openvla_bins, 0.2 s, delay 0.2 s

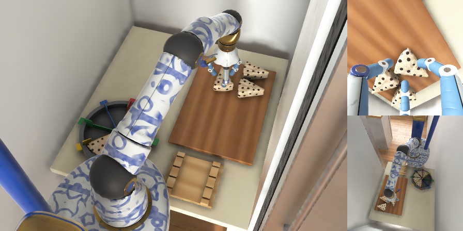R 177 -141 1426, 2 58 81, -1 -81 58, 54, tips 0 -35 147, 30 18 146, -30 17 147. Base. Camera 1167, -3 -58 -82

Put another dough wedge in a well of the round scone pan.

130 130 138 128 128 128 114 128 126 128 129 129 128 127 129 128 128 128 128
